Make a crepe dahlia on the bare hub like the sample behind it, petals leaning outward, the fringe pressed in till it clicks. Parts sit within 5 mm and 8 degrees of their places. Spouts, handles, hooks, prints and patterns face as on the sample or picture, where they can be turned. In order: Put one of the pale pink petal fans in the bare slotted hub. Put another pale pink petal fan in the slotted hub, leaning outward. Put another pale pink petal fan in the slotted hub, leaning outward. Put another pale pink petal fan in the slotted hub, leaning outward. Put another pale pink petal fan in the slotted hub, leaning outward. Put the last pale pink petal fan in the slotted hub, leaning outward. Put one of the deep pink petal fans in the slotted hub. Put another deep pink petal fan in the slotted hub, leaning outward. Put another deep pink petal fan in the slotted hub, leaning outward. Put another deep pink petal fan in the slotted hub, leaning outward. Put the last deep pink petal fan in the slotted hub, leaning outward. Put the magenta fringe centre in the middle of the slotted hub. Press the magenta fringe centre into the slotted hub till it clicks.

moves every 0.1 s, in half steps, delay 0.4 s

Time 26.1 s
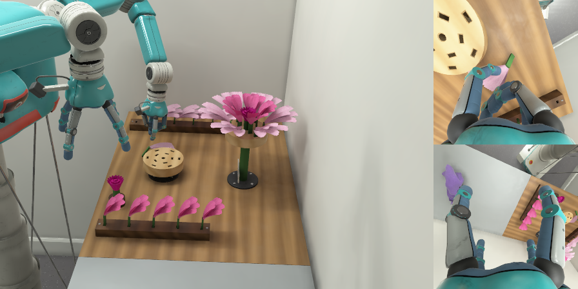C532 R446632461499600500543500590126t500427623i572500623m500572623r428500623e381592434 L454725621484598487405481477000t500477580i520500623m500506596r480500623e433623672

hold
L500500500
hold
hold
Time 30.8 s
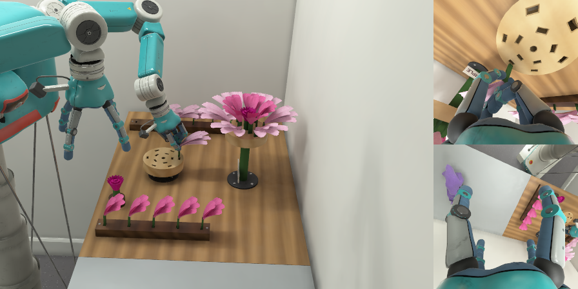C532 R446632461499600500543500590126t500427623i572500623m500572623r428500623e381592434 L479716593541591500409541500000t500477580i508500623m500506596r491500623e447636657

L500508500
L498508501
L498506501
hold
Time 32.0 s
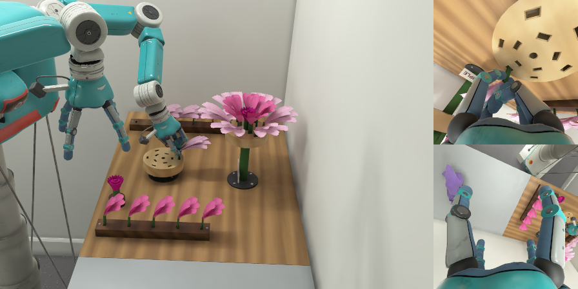C532 R446632461499600500543500590126t500427623i572500623m500572623r428500623e381592434 L479722593542591501409542500000t500477580i508500622m500506596r491500623e447639656

hold
hold
Li508500500r492500500
hold
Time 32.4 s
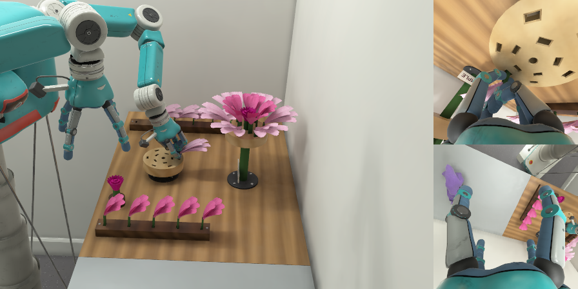C532 R446632461499600500543500590126t500427623i572500623m500572623r428500623e381592434 L479724593542591501409542500000t500477580i508500622m500506596r491500623e447641656

Li508500500r492500500
Li508500499r491500500
Li507500501
Li505500501r497500501
L498498501t500500505
hold
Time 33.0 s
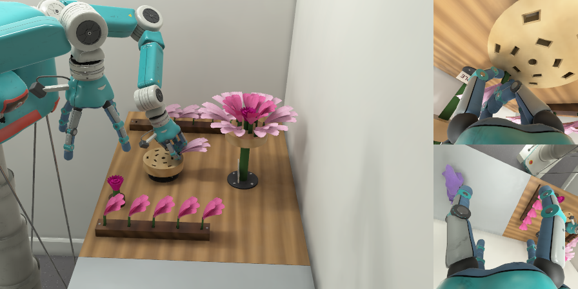C532 R446632461499600500543500590126t500427623i572500623m500572623r428500623e381592434 L479724593541591501409541500000t500477580i515500622m500506596r483500622e447641656

hold
hold
L498490501
L496480500
L491462500
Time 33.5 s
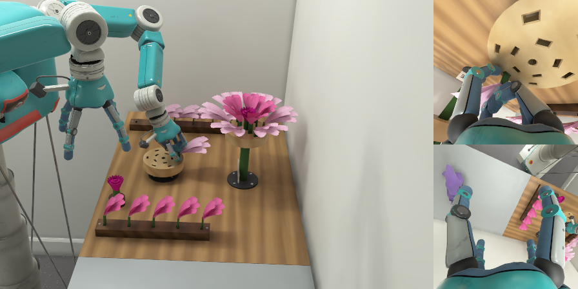C532 R446632461499600500543500590126t500427623i572500623m500572623r428500623e381592434 L479724593541591501409541500000t500477580i520500623m500506596r480500623e447641656

L488444504
L482432514499502503500e490446525
L475430531498502505500e482434530
L468440555499500507500
L459456577500500509500
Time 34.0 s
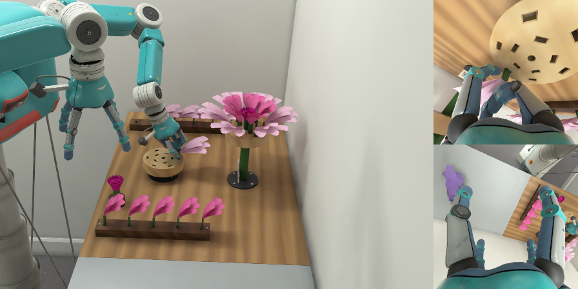C532 R446632461499600500543500590126t500427623i572500623m500572623r428500623e381592434 L478719593541591501409541500000t500477580i520500623m500506596r480500623e447637657

L452474599500502509500
L450488612500500509500
L448494617500500509500
L450496616500500509500
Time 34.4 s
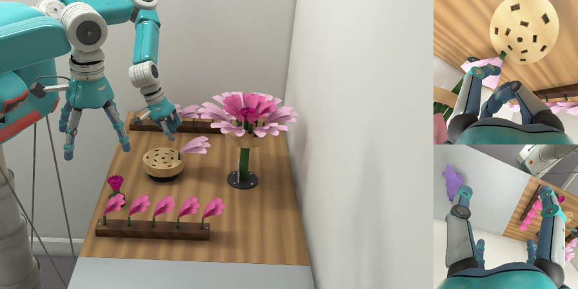C532 R446632461499600500543500590126t500427623i572500623m500572623r428500623e381592435 L471705604537593500407537500000t500477580i520500623m500506596r480500623e439622667

L451502615501500506500
L455512613501500506500
L461530608
L468546604499500503500
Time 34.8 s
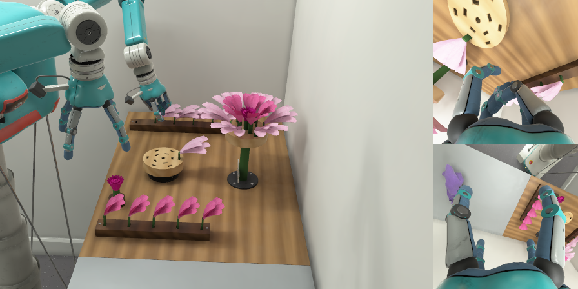C532 R446632461499600500543500590126t500427623i572500623m500572623r428500623e381592435 L461704626532595500405532501000t500477580i520500623m500506596r480500623e420604677

L476558593
L483562581
L495558559
L504552538
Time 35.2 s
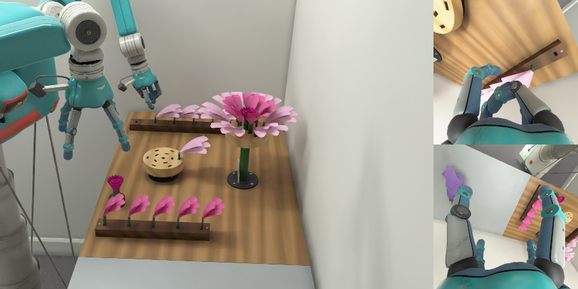C532 R446632461499600500543500590126t500427623i572500623m500572623r428500623e381592434 L452709649528596500404528501000t500477580i520500623m500506596r480500623e411595678

L514544518
L516534505
L513522500
L509512500
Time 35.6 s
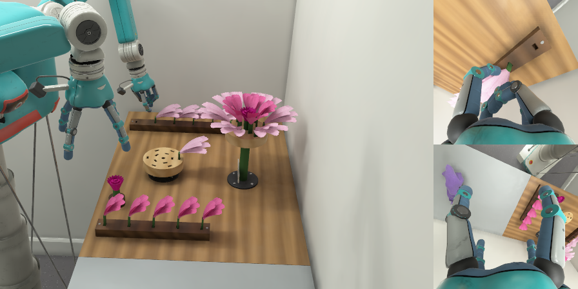C532 R446632461499600500543500590126t500427623i572500623m500572623r428500623e381592434 L449722665527596500404527501000t500477580i520500623m500506596r480500623e415603679

hold
L500500500
hold
hold
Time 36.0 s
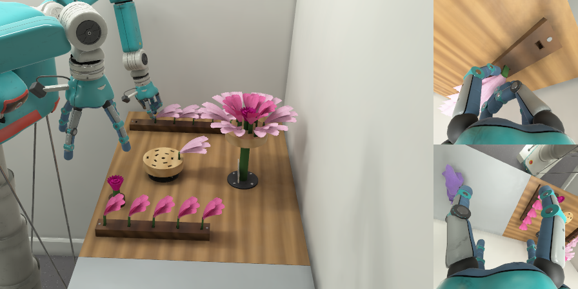C532 R446632461499600500543500590126t500427623i572500623m500572623r428500623e380592434 L452729666527596500404527501000t500477580i520500623m500506596r480500623e419609679

L500502500
L502506499
L504508498
L502506499
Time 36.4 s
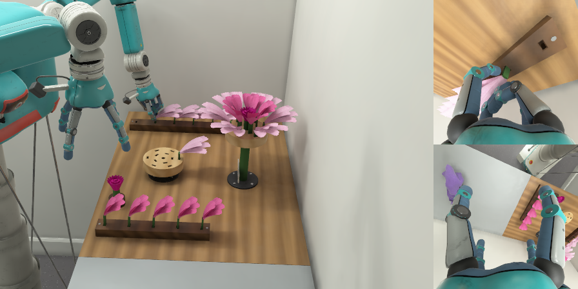C532 R446632461499600500543500590126t500427623i572500623m500572623r428500623e381592434 L452729666528596500404528501000t500477580i520500623m500506596r480500623e419609679

L500504500
L500500500
hold
hold
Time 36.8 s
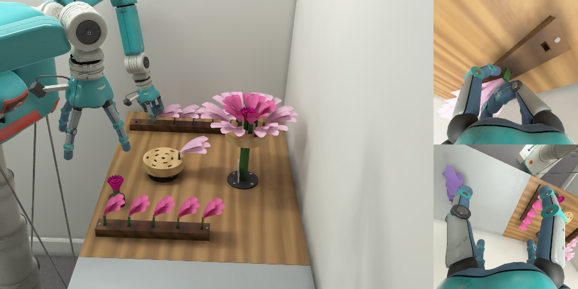C532 R446632461499600500543500590126t500427623i572500623m500572623r428500623e381592434 L453731666527596500404527501000t500477580i520500623m500506596r480500623e420611679

Li492500501r508500500
Li491500500r510500499
Li490500499r511500498
Li488500496r513500496
Li488500496r511500496
